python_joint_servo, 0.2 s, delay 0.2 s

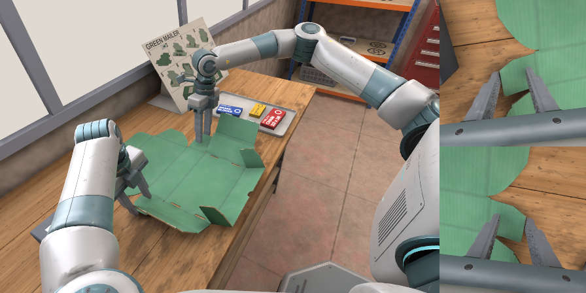R joints 104 28 -104 81 -71 78 -131, 695 -132 29, 0 15 -99, 1 -99 -15, 46. L joints 101 35 -99 83 105 -82 47, 692 199 30, 0 -15 -99, 1 -99 15, 46. Torso joints 558. Base. Camera 294 458 606, 37 -65 -66, -87 -49 0
right.servo_j([1.820, 0.485, -1.822, 1.414, -1.240, 1.362, -2.278])
right.gripper.move(0.046)
left.servo_j([1.769, 0.616, -1.729, 1.450, 1.835, -1.436, 0.826])
left.gripper.move(0.046)
torso.move(0.558)
base.move(0.000, 0.000, 0.000)

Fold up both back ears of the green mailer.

right.servo_j([1.790, 0.522, -1.805, 1.426, -1.227, 1.319, -2.307])
left.servo_j([1.737, 0.653, -1.709, 1.459, 1.849, -1.394, 0.795])
torso.move(0.559)
